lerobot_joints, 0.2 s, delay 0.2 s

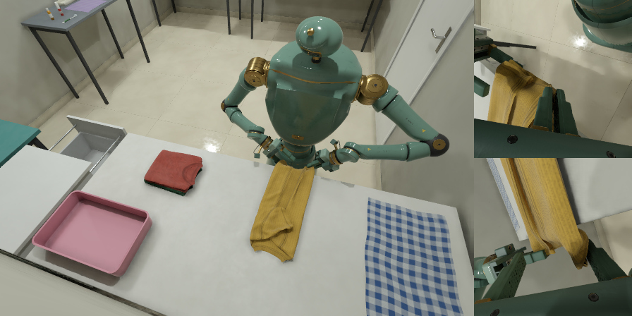R joints -3 35 -35 136 65 -53 -110, 297 -19 18, 25 86 -45, -13 -43 -89, 80. L joints 67 62 -99 139 68 -43 -90, 283 92 7, 0 -67 -75, -1 75 -67, 4. Torso joints 262. Base. Camera 1056 13 964, -58 -23 -78, -32 95 -3
{"right_j1.pos": -2.8, "right_j2.pos": 35.0, "right_j3.pos": -34.7, "right_j4.pos": 135.8, "right_j5.pos": 64.9, "right_j6.pos": -53.4, "right_j7.pos": -110.4, "right_grip.pos": 72, "left_j1.pos": 66.7, "left_j2.pos": 62.1, "left_j3.pos": -99.0, "left_j4.pos": 139.4, "left_j5.pos": 67.6, "left_j6.pos": -42.9, "left_j7.pos": -89.5, "left_grip.pos": 4, "t1.pos": 261.7, "forward.pos": 0.0, "left.pos": 0.0, "turn_left.pos": 0.0}

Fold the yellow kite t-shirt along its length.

{"right_j1.pos": 4.1, "right_j2.pos": 40.3, "right_j3.pos": -37.8, "right_j4.pos": 135.1, "right_j5.pos": 76.8, "right_j6.pos": -55.0, "right_j7.pos": -115.4, "right_grip.pos": 60, "left_j1.pos": 66.6, "left_j2.pos": 62.1, "left_j3.pos": -99.1, "left_j4.pos": 139.4, "left_j5.pos": 67.6, "left_j6.pos": -42.9, "left_j7.pos": -89.5, "left_grip.pos": 0, "t1.pos": 261.8, "forward.pos": 0.0, "left.pos": -0.1, "turn_left.pos": 0.0}
